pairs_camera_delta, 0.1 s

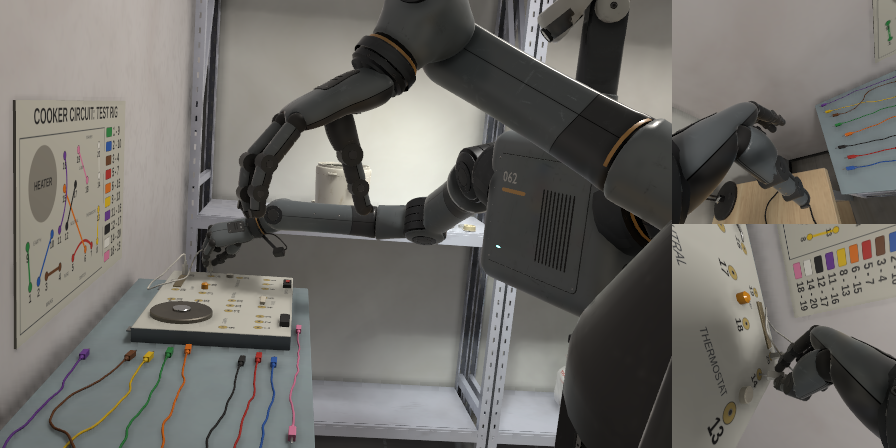R -307 90 1678, -50 64 58, -84 -21 -50, 0, tips 17 37 123, 24 57 125, 6 45 63, -14 43 56. L -27 -22 671, -8 98 17, 93 1 37, 96, tips 17 13 122, 29 -106 123, 6 -107 125, -18 -107 121. Base. Camera 468, 8 -98 -17

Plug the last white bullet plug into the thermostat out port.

R: position x=+0 y=+0 z=+0 thumb thumb_x=+3 thumb_y=+11 thumb_z=-3 index index_x=-1 index_y=-12 index_z=-5 middle middle_x=+0 middle_y=+0 middle_z=+0 ring ring_x=+0 ring_y=+0 ring_z=+0 | base forward=+0 left=+0 turn_left=+0.0
